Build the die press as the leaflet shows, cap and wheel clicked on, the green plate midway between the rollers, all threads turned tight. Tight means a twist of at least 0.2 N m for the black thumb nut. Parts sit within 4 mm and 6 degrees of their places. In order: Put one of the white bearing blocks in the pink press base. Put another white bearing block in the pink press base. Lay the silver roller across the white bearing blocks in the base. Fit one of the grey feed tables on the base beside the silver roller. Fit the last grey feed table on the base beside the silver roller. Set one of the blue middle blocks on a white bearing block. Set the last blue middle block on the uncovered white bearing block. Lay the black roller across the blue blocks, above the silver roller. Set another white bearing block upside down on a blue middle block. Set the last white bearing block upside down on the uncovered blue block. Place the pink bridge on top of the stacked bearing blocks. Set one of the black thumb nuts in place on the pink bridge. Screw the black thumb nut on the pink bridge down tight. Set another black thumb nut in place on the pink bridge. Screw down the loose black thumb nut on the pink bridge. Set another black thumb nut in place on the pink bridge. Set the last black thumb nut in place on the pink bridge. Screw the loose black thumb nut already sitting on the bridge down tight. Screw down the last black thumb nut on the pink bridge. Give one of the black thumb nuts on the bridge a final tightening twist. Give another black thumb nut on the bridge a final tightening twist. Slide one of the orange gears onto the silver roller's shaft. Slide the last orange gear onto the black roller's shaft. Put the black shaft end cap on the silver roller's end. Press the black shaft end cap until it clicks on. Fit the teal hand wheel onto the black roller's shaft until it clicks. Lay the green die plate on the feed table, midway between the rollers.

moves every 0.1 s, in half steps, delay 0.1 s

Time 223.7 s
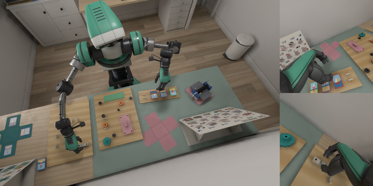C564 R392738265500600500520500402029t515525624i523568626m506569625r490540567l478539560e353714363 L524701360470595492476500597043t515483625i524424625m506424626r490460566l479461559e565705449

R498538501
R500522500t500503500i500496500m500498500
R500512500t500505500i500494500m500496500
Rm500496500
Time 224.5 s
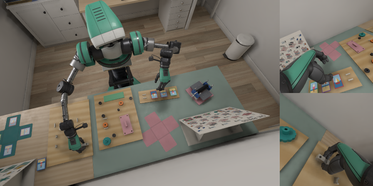C564 R392747265500600500520500402016t515531624i523560625m506563625r490540567l478539560e352717364 L524701360470595492476500597043t515483625i524424625m506424626r490460566l479461559e565705449

Rt500499500i500502500m500495500
Rm500495500
Rt500505499i500497499m500499499r500500499
Rt501514496i499492498m500497498r500500497l501500498
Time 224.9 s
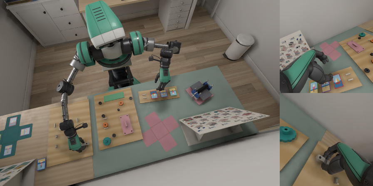C564 R392746265500600500520500402015t515529625i524560625m506559626r490540567l478539560e352717364 L524701360470595492476500597043t515483625i524424625m506424626r490460566l479461559e565705449

Rt502521493i498489497m499495496l501500497
Rt502521493m499492496r500500497
Rt502519494i498490497r500500497l501500497
Rr500500497 Lt500503500i499496501m500505498
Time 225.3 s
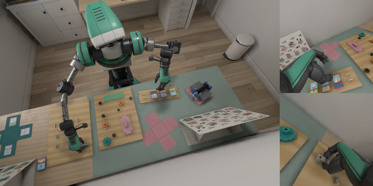C564 R392746265500600500520500402011t515533624i523558625m506559625r490540564l479539557e352717364 L524701360470595492476500597043t515483625i524424625m506424626r490460566l479461559e565705449

Rr500500497l501500498 Lt500512501i497486502m499518487
Rr500500497l500500498 Lt500522500i495478500m499530468
Lt500523499i494479499m500526458
Rr500501497l500500498 Lt500519497i494483497m501514464
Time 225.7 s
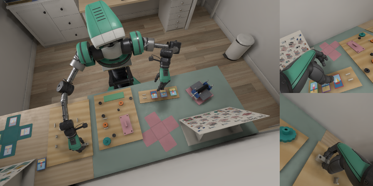C564 R392746265500600500520500402011t515533624i523558626m506559625r490540560l479539555e352717364 L524701360470595492476500597051t515493626i521411627m505443611r490460566l479461559e565705449

Lm501504483
Lm501501494
Rr499501499l500501499 Lm500500497
hold
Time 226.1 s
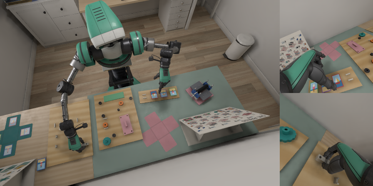C564 R392746265500600500520500402011t515533624i523558626m506559625r491541557l479539553e352717364 L524701360470595492476500597070t515512623i515396624m506457577r490460566l479461559e565705449

hold
Ri499489496r500501499l500501499
hold
R500498500 L498498497501498502500t500491501i500505501
R500492500 L492492489502496506500
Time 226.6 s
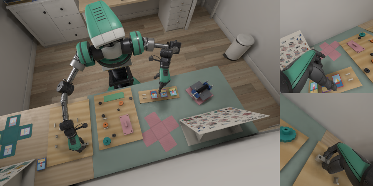C564 R392746265500600500520500402011t515533624i524558625m506559625r490542556l478541551e352717364 L524701360470595492476500597071t515512623i515396624m506457575r490460566l479461559e565705449

R500478500 L483486477505492514500i500505501
R501458502e498478494 L474478465505486521500i500500499
R504442502499500496500 L467470455507482527500
R511432504499500488500 L462468451510480530500
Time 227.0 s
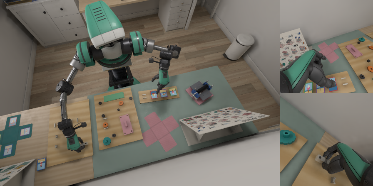C564 R392740266501600500520500402011t515533624i525558625m506559625r490542556l478541551e352715364 L520697354459591493468493595057t515503624i515406627m506457575r490460566l479461559e563707439

R520432507499500478500 L460468450510478530500
R530438510499500471500 L462468449510478530500
R536440511497500465500 L462468449510478530500t500498501i500493498
R540442513497498462500 L462468449510478530500t500492502i500499500m500500498r500500499
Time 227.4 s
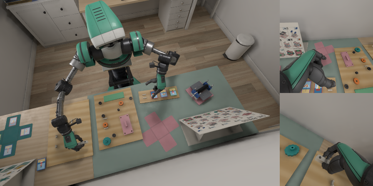C564 R398726267518598498520495402011t515533624i525558625m506559625r490542556l478541551e352712363 L511689343441580492457478588057t515503624i515407627m506457575r490460566l479461559e558707423

R540444513496498461500 L460468450508478531500t500500501i500496498m500500499
R540444513496498461500 L460468450507480530500t500502500
R540442513497498462500 L460468450509480528500i500497498m500500501l500500501
R541444512499498461500 L460468450510478530500
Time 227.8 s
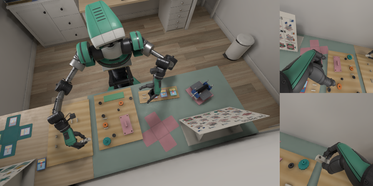C564 R408714270545589496518486403011t515533624i525558625m506559625r490542556l478541551e351714364 L502682331426566486451461578055t515502625i515406627m506457574r490460566l479461559e551705411

R541446512497498460500 L462468451508478531500
R541446512496498461500e499512506 L462470451508478531500
R542446513497498462500 L460470453508478531500t500494501i500498500m500500499l500500499
R541444515497500462500t503518494m500492497r500501499l500501500 L459468451508478531500t500484501i500509501m500500497r500499498l501500497
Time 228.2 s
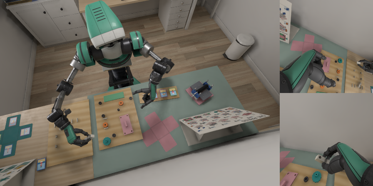C564 R418701272568573494515479403011t515533624i525558625m506559625r490542556l478541551e352716364 L493674320415548478451444567056t515503625i515407627m506457574r490460566l478461560e543702402

R542448513496498461500i497489496 L459468451510478530500t501474500i501520501r500500497
R541446512496498461500 L459470451510478530500t501476499i501521501m500500497r500500497l501499497
R542448513497498462500 L459470451510478530500t500514498i499488497m500500502r500500502l500500502
R542446513497500462500 L459468451508478531500t499523499r500500502l500500502
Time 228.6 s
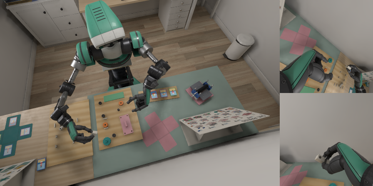C564 R427689275586550494509473404011t515533624i524558625m506559625r490543556l478542551e354720364 L484667309411530467456429555022t516478625i516425628m506457571r490460563l479461557e535698394

R544448512496498461500 L458468454508478531500
R544448512496498461500 L458470454510478530500r500500501l500500501
R544448512496498461500 L460470453509478528500
R544446512496500461500 L459470455509478528500
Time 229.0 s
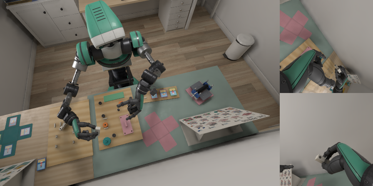C564 R437677277597524494501469405011t515533624i524558625m506559625r490543556l478542551e360725364 L475659298412512454466416543057t515503624i515404625m506457574r490460565l479461559e525694389

R547448513497500462500 L464474462506482525500
R548448514497498462500 L474480472503486518500
R545448514497498462500 L486488485503492510500
R544450512497498462500 L496496495
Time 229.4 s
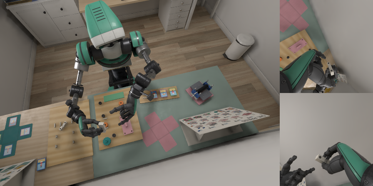C564 R447664280600495494493467406011t515533624i524558625m506559625r490543556l478542551e369729363 L469654290417501444475410535058t515503624i515404625m506457574r490460566l479461559e517690385

R538456511496498468500 L500498500
R528468507498500477500
R515482504499500486500
R505492504
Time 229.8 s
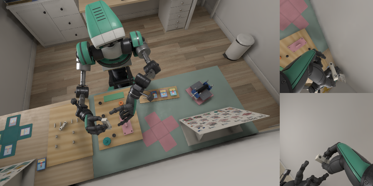C564 R454655281597475495487468406011t515533624i524558625m506559625r490543556l478542551e379731362 L468654289417500444476409535058t515503624i515404625m506457574r490460566l479461559e516689385

hold
hold
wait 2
L489498496497498502500
L477496489494496505500
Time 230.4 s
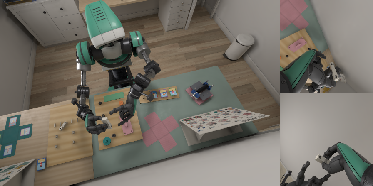C564 R454655282596473496487468406011t515533624i524558625m506559625r490543556l478542551e380732362 L468654289417500444476409535058t515503624i515404625m506457574r490460566l479461559e516689385

Ri498488495 L468494484492494506500
L466494481492496506500e486498495
L473496483495498504500
L484498489t500497500i500503500
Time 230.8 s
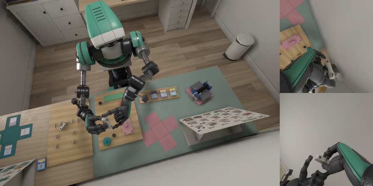C564 R454655282596473496487468406011t515532624i524557625m506559625r490543556l478542551e380732362 L462653285419493442479410539058t515503624i515404625m506457574r490460566l479461559e513690384

L492498496t500495500i500505500
L496498501t500495500i500505500
L498498501t500495500i500505500
Lt500495500i500505500
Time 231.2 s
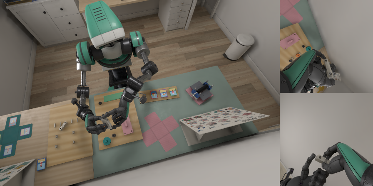C564 R454655282596473496487468406011t515532624i524557625m506559625r490543556l478542551e381732362 L460652284419493441479410539051t515498624i515409625m506457574r490460566l479461559e512689384

L500500500t500495500i500505500
Lt500495500i500501500
Lt500495500
Lt501490500i501511500m500500499r500500499l500500499
Lt501480499i502523499m500500497r500500497l501500498
Lt502471496i503533496l501500497
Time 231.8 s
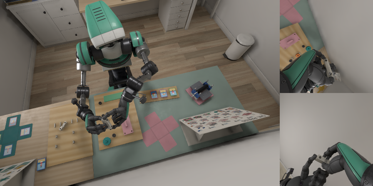C564 R454655282596473496487468406011t515532624i524557625m506559625r490543556l478542551e381732362 L460652284419493441479410539043t515493624i515412625m506457573r490460565l479461559e512689384

Li502531496m500500497r500500497
Lt502470495i502531495m500500497r500500497l501500497
Rt503514496i498491497m499495498 Lm500500497r500500497
Rt501505499i499497499m500498499 Lm500500497r500500497l500500498
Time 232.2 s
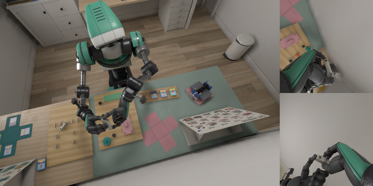C564 R454655282596473496487468406011t515532624i524557625m506559625r490543556l478542551e381732362 L460652284419493441479410539042t515492624i515413625m506457569r490460561l479461556e512689384

Rt500499500i500501500m500501500 Lm500500497r500500497l500500498
Rt500499500i500501500m500501500
Rt500499500i500502500m500502500 Lm500500497r500499498l500499498
Rt500498500i500502500m500503500
Rt500495500i500507500m500506500r500499501l500499501
Rt500494500i500508500m500507500r500499502l500500503 Lt501470496m500499498r499499499l500499499
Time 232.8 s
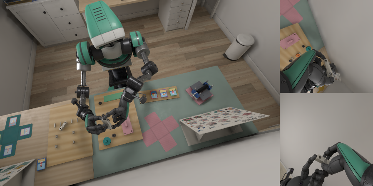C564 R454655282596473496487468406016t515530625i524560625m506561625r490543556l478542551e380732362 L460652284419493441479410539042t515492624i515413625m506457565r491459558l479460552e512689384

Rt500497500r500498506l500499504
Rr500499504l501498506
Rr500497504 Lm500499500r500499499l500499499
Rr500498503l500500502
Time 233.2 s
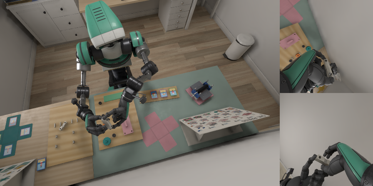C564 R454655282596473496487468406028t515525624i524568625m506568625r490541560l478541555e380732362 L460652284419493441479410539043t515492624i515414625m506456563r490459557l478459551e512689384

Rr500499503l500500502
Rr500500502
Rr500500502
Rr500500502
R494500499r500501501l501499501 L504498502
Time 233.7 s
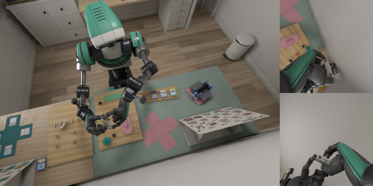C564 R454655282596473496487468406028t515525624i524568625m506568625r490539565l478540559e381732362 L460652284419493441479410539043t515492624i515414625m506455563r490458556l478458551e512689384

R485502496i500501500r500501501 L514498505
R466506491500500503500 L528498511
R450510490499500506500 L544500519498500497500
R437520492495496514500 L562504534497502492500
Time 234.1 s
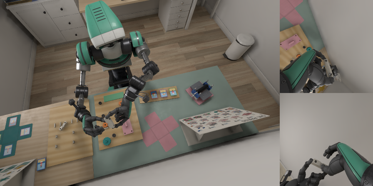C564 R449656280597475496487467406028t515525625i524569625m506568625r490540566l479539560e378732362 L464652286419493441479411539043t515492624i515414625m506455563r490458556l478458551e514690384

R432530498493494520500 L576510546498504487500
R432540506490492527500 L586516556497506482500
R434544512488490531500 L590522561496506481500
R434546512488488534500 L591524562496506481500e572528544
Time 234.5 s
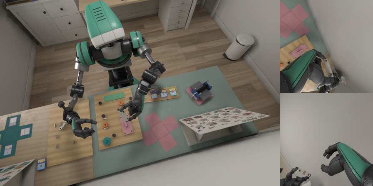C564 R435664281600491501498461408028t515525625i524569625m506568625r490540566l479539560e369732364 L481656296418500443471414542043t515492624i515414625m506455563r490458556l478458551e526696389

R434546512488488534500 L591524562496506481500
R434544514486488535500 L589522563497506480500
R435546513486490535500 L589522563496506478500
R435546513488490534500 L589522563495506479500
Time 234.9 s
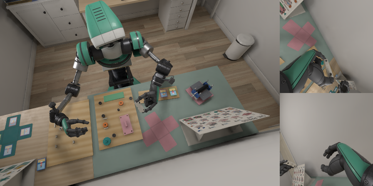C564 R421675284598517509516454413028t515525625i524569625m506568625r490540566l479539560e360730366 L500662310417511446460421546043t515492624i515414625m506455563r490458556l478458551e540702398

R435548513488488534500 L589524563496506481500
R435546513488488534500 L589524563497508480500
R437546512489490536500 L589524563496508478500
R437548512489490536500 L589524563496506478500
